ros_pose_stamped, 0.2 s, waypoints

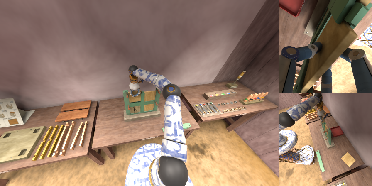R 635 68 346, 0 -1 -100, -100 -1 0, 5, tips 0 -14 146, 5 7 143, -5 7 144. Base. Head -10 43. Camera 22 136 943, 72 -13 -68, -18 -98 0
pose: {position: {x: 0.6345, y: 0.0683, z: 0.3462}, orientation: {x: 0.712, y: -0.702, z: 0.002, w: 0.004}}
gripper: {position: 0.0049}
thumb: {thumb_x: 0.0000, thumb_y: -0.0143, thumb_z: 0.1461}
index: {index_x: 0.0050, index_y: 0.0069, index_z: 0.1430}
middle: {middle_x: -0.0054, middle_y: 0.0066, middle_z: 0.1437}
base: {forward: 0.0000, left: 0.0000, turn_left: 0.000}
head: {pan: -0.178, tilt: 0.750}

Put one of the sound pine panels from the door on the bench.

pose: {position: {x: 0.6337, y: 0.0685, z: 0.3849}, orientation: {x: 0.712, y: -0.702, z: 0.002, w: 0.004}}
gripper: {position: 0.0187}
thumb: {thumb_x: 0.0000, thumb_y: 0.0119, thumb_z: 0.1291}
index: {index_x: -0.0177, index_y: -0.0100, index_z: 0.1229}
middle: {middle_x: 0.0139, middle_y: -0.0143, middle_z: 0.1255}
